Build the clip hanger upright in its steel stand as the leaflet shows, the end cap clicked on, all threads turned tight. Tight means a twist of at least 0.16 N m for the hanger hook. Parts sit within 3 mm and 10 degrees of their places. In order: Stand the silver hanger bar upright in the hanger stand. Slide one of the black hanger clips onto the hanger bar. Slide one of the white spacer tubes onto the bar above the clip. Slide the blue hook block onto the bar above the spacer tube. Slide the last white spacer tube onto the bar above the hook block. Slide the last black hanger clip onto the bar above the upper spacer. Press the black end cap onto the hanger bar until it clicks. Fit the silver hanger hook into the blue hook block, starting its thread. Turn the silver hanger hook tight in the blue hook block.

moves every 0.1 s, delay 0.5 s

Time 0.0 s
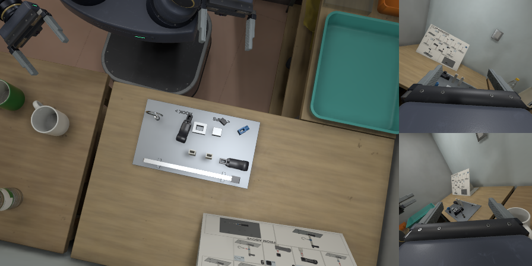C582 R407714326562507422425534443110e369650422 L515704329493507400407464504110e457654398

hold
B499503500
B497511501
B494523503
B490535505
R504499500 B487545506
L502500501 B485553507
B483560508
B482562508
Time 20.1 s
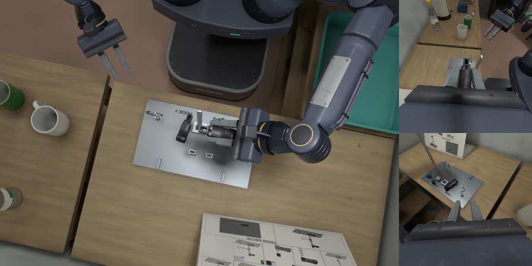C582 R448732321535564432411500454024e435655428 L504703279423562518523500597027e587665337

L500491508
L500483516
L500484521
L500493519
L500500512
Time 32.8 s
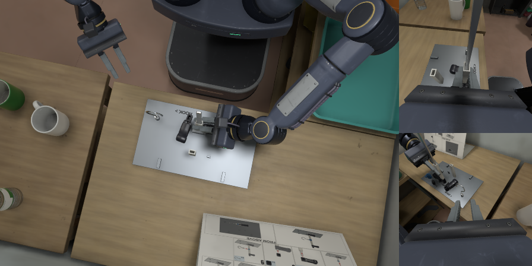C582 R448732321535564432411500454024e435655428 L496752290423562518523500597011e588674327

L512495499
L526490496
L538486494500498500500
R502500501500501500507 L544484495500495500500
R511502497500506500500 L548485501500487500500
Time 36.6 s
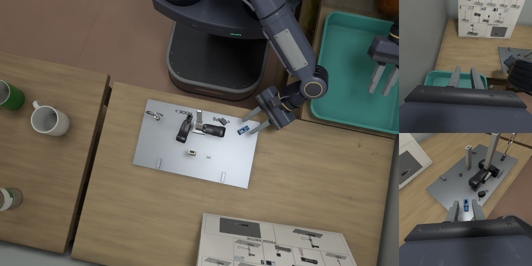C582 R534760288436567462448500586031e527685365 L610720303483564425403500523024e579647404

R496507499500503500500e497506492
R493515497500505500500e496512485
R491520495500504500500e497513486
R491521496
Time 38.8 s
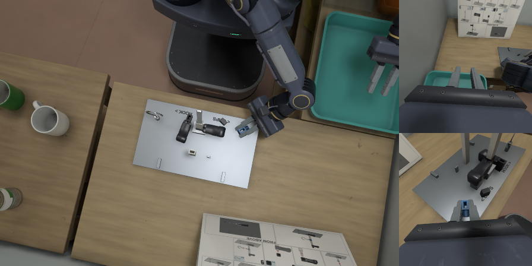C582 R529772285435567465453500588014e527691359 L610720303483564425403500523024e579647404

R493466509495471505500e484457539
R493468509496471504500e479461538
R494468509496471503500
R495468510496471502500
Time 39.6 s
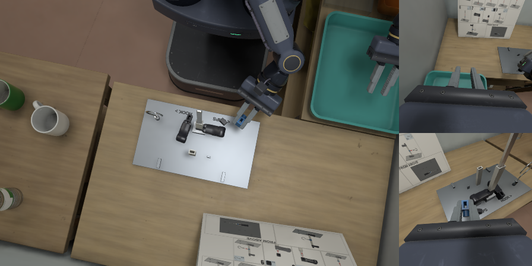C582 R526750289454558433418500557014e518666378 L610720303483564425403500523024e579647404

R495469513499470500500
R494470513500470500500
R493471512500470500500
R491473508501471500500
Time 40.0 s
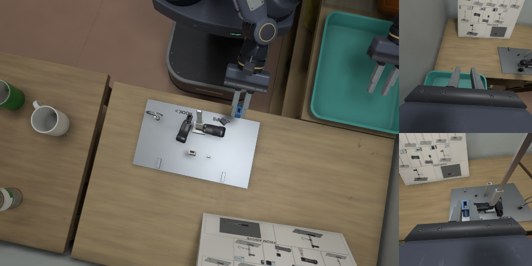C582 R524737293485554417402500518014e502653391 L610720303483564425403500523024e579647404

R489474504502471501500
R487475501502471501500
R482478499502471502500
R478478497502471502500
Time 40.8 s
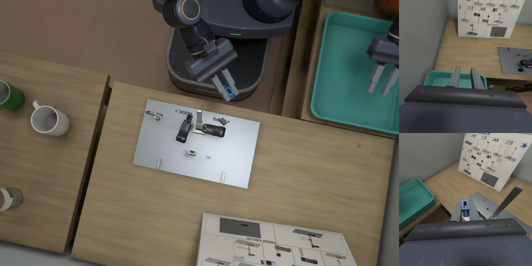C582 R518714300552555435422500438014e466645405 L610720303483564425403500523024e579647404

R487490500502483506500
R494494501501491504500
hold
hold
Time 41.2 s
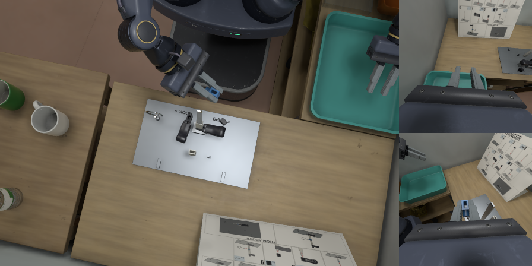C582 R510706299569559459449500414014e465647395 L610720303483564425403501523024e579647404

hold
hold
hold
R500500501
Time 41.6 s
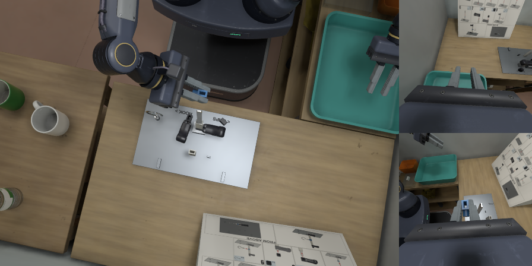C582 R503701298572567483477500403014e468649385 L610720302483564425403501523024e579647404

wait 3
R498490493
R496482484
R495486479
R495494479
R497500487
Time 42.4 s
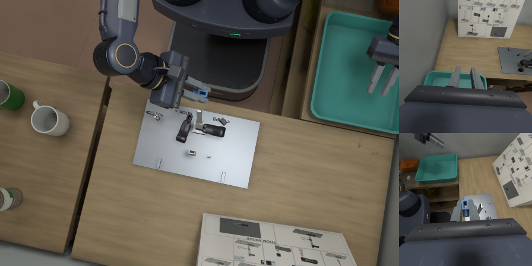C582 R503701298572567483477500403014e468649385 L610720303483564425403501523024e579647404

R499504496
R500505501
R500505502
R499505501
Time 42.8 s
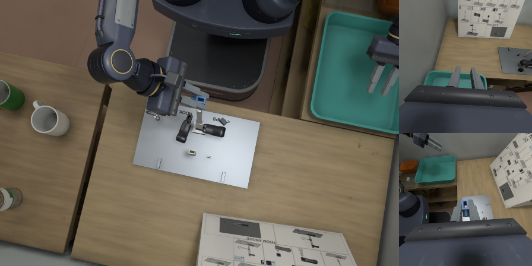C582 R502696292572567483477500403014e469651379 L610720303483564425403501523024e579647404

R499505501
hold
hold
hold
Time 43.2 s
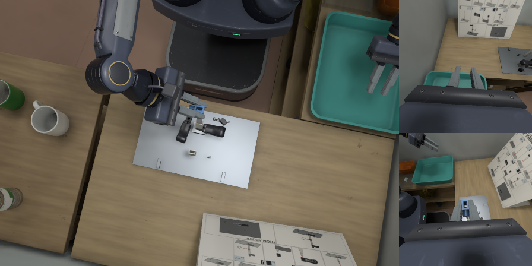C582 R501697288572567483477500403014e469653376 L610720303483564425403501523024e579647404

R500511502
R500523501
R499533501
R499538501
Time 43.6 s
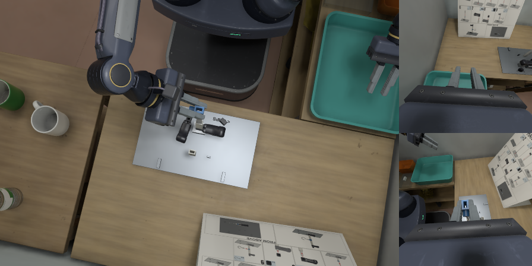C582 R501699288572567483477500403014e469653376 L610720303483564425403501523024e579647404

R500540501e504505490
R500541501e505506487
R499540502e503507487
R499539502
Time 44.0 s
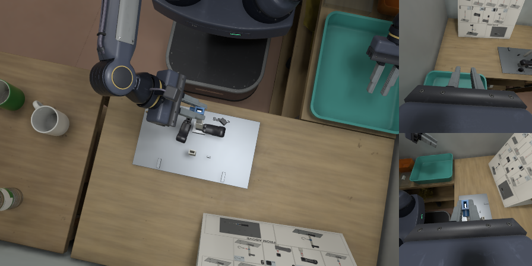C582 R501704288572567483477500403014e469653375 L610720303483564425403501523024e579647404

R499532501
R500526501
R499515501
R499508501500500500513
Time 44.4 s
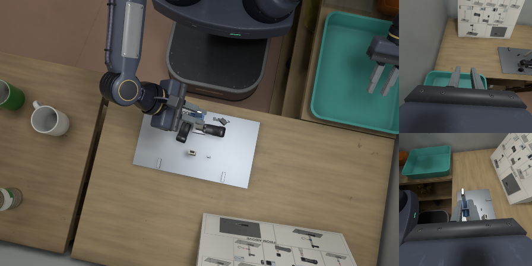C582 R501721288573567483478500403014e470655371 L610720302483564425403501523024e579647404

hold
R500500501
hold
hold
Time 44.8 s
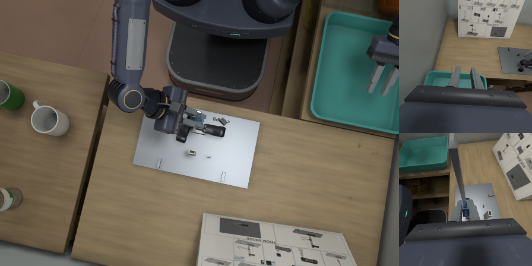C582 R501734288573567483477500403014e470658366 L610720302483564425403501523024e579647404

hold
hold
hold
R491491503
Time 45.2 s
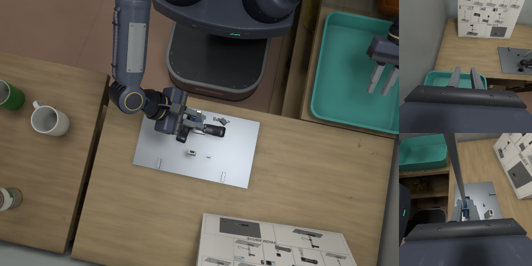C582 R501737288573567483478500403017e470659365 L610720303483564425403501523024e579647404

R482483504
R474477504
R471479501
R473493486500499499500
R479510470499499498500
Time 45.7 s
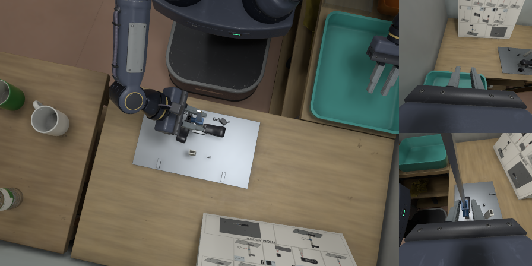C582 R501737289573567484478500403027e470659365 L610720303483564425403501523024e579647404

R488525464499500497500e498529460
R496533468499500497500
R505538476499500497500
R511538484499501497500
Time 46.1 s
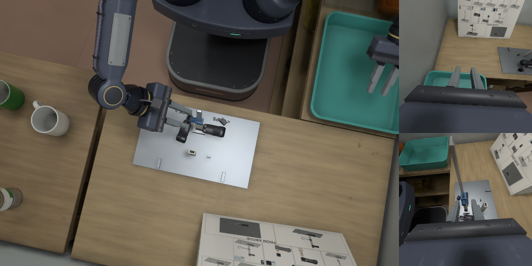C582 R490729289573567483478500403027e466657368 L610720303483564425403501523024e579647404

R512532490499501498500
R509523494
R505512497
hold
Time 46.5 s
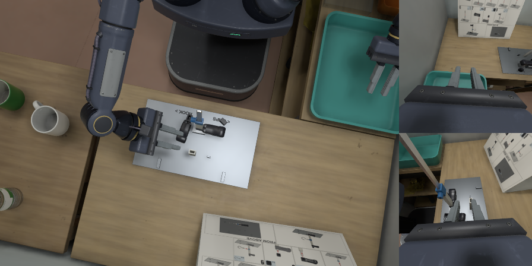C582 R486738276575564484478500402027e464668354 L610720302483564425403501523024e579646404

hold
hold
R503507501500500499500
R507515501
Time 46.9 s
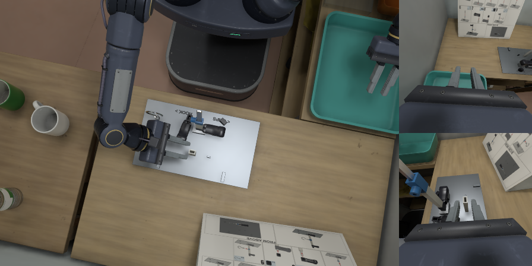C582 R490753270577562483478500402027e464676346 L610720303483564425403501523024e579647404

R509520501
R509520500
R509519499e507511492
R508516499
R505509500
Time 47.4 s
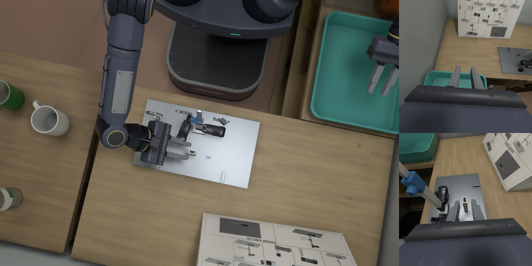C582 R491754270577562482478500402027e464677345 L610720303483564425403501523024e579646404

hold
hold
R499499501500500500473
hold
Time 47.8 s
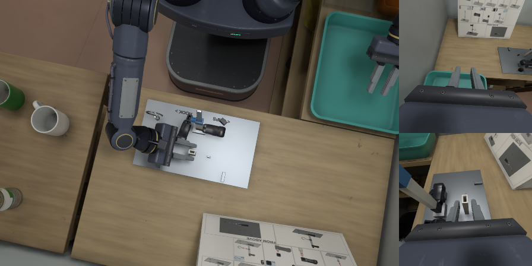C582 R495762270577561483478500402027e466681342 L610720303483564425403501523024e579647404

hold
hold
hold
hold
hold
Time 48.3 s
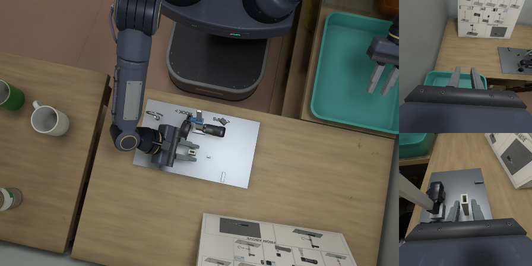C582 R496765270577561483478500402027e467682341 L610720303483564425403501523024e579647404

hold
R500488501
R500477501
R500465502
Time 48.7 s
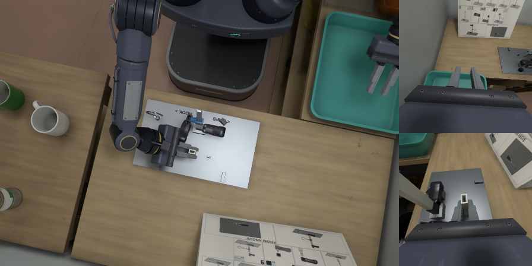C582 R496765270577561483478500402011e467682341 L610720303483564425403501523024e579647404

R500460504
R499455505
R498452506e503479518
R499449507e503479519
R499450508e501482519
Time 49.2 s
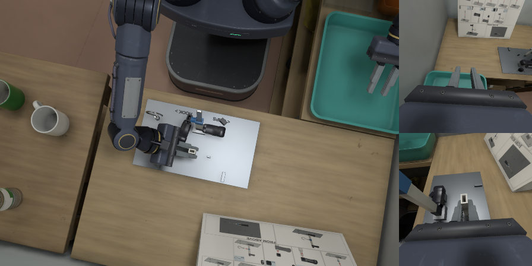C582 R496759270577561483478500402011e467680342 L610720303483564425403501523024e579647404

R499449507
R499450507
R498451509
R498451511
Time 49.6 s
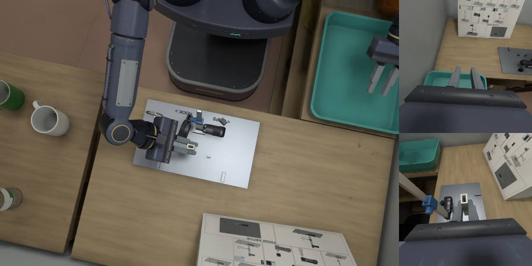C582 R496740271577562482478500403011e467671350 L610720303483564425403501523024e579647404

R498452513
R498456516
R498466516
R497476514e501492513
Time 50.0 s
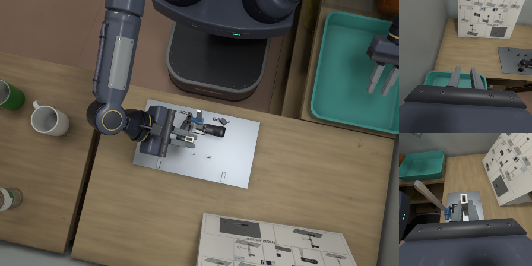C582 R495719274577562482478500403011e467664358 L610720303483564425403501523024e579647404

R498488508
hold
R500499501
hold
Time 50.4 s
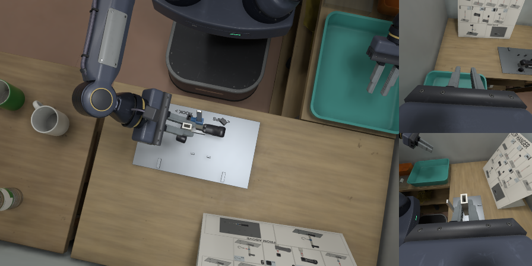C582 R495700280577561482478500403011e466658365 L610720303483564425403501523024e579647404

R501499502
R504493505
R507487508
R511481511
R513480513
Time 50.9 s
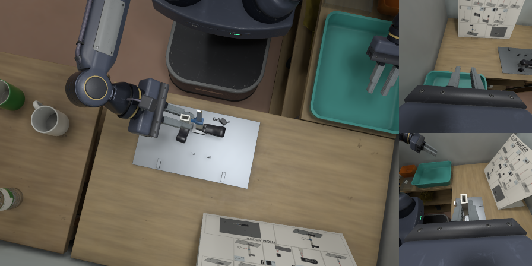C582 R494695282577561483478500402011e466656369 L610720302483564425403501523024e579647404

R513487512499500500500
R511498510
R506504507
R502506504
